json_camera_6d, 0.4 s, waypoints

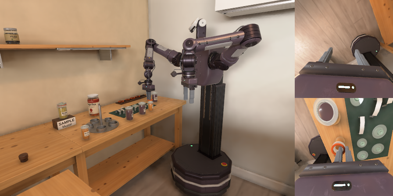R 12 4 1540, 3 97 25, -66 -16 73, 8. L 225 6 991, 4 97 25, -17 -24 96, 73. Base. Camera 494, -3 -97 -25
{"right": {"position": [0.012, 0.004, 1.540], "rotation": [-0.749, 0.186, -0.636, -0.661, -0.164, 0.732], "gripper": 0.008}, "left": {"position": [0.225, 0.006, 0.991], "rotation": [-0.985, 0.079, -0.150, -0.165, -0.240, 0.957], "gripper": 0.073}, "base": [0.000, 0.000, 0.000]}

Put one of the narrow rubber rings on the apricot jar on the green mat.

{"right": {"position": [0.013, 0.016, 1.544], "rotation": [-0.749, 0.185, -0.636, -0.662, -0.164, 0.731], "gripper": 0.000}, "left": {"position": [0.225, 0.006, 0.991], "rotation": [-0.985, 0.079, -0.150, -0.165, -0.239, 0.957], "gripper": 0.073}, "base": [0.000, 0.000, 0.000]}
